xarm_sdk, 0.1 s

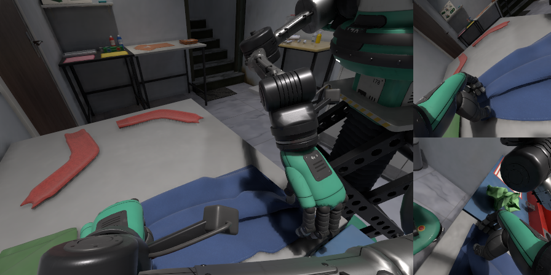R 287 261 175, 6 -12 -99, -45 88 -13, 36, tips 15 21 124, 21 72 125, 4 73 125, -12 73 122, -28 74 109. L 569 315 174, 6 -12 -99, -46 88 -13, 36, tips 15 -21 124, 21 -72 125, 4 -72 125, -13 -73 121, -28 -75 109. Base. Camera 450 467 487, 2 -82 -57, -100 1 -5
right.set_servo_cartesian([286.7, 260.9, 175.1, -172.2, -0.1, -152.8])
right.set_gripper_position(321)
right.move_thumb(14.9, 21.0, 124.2)
right.move_index(20.9, 72.0, 125.2)
right.move_middle(4.0, 72.6, 125.3)
right.move_ring(-12.4, 72.9, 121.9)
right.move_little(-27.7, 74.5, 109.2)
left.set_servo_cartesian([568.9, 315.3, 174.3, -172.3, -0.1, -152.2])
left.set_gripper_position(317)
left.move_thumb(15.0, -21.4, 124.5)
left.move_index(20.7, -72.1, 125.2)
left.move_middle(4.1, -72.5, 125.4)
left.move_ring(-12.7, -73.0, 121.3)
left.move_little(-27.6, -75.1, 109.2)
base.move(0.0, 0.0, 0.0)

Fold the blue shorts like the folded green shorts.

right.set_servo_cartesian([296.7, 251.6, 180.8, -176.3, -0.1, -152.8])
right.move_thumb(14.8, 21.2, 124.2)
right.move_index(20.9, 72.4, 125.9)
right.move_middle(4.0, 72.4, 125.0)
right.move_ring(-12.5, 72.6, 121.6)
right.move_little(-27.3, 74.1, 109.4)
left.set_servo_cartesian([565.0, 308.7, 180.5, -175.8, 0.2, -152.2])
left.set_gripper_position(316)
left.move_thumb(14.9, -21.5, 124.5)
left.move_index(20.7, -72.6, 125.1)
left.move_middle(3.9, -72.8, 125.6)
left.move_ring(-12.8, -73.0, 121.9)
left.move_little(-27.6, -75.3, 109.2)
